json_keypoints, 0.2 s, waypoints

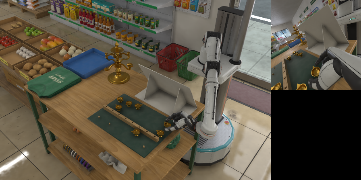R 710 118 863, 46 -69 -55, -84 -55 -1, 39, tips 21 25 177, 21 108 178, 9 63 99, -14 58 89, -31 56 80. Base. Camera 1700 793 2041, -57 -55 -61, -69 73 -1
{"arm": {"points": [654.6, 201.2, 928.8, 734.8, 134.1, 863.0, 685.7, 101.9, 862.3], "thumb": [21.4, 25.4, 176.7], "index": [21.2, 108.2, 178.4], "middle": [9.2, 62.6, 99.3], "ring": [-14.0, 57.7, 88.8], "little": [-30.9, 55.6, 80.2]}, "base": [0.0, 0.0, 0.000]}

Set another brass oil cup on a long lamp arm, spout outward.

{"arm": {"points": [654.6, 201.3, 928.8, 735.0, 134.3, 863.0, 685.4, 101.7, 862.3], "thumb": [21.6, 24.9, 176.7], "index": [21.3, 108.4, 178.4], "middle": [9.2, 61.6, 105.3], "ring": [-14.0, 57.7, 91.8], "little": [-29.9, 55.6, 82.2]}, "base": [-0.2, 0.1, 0.000]}
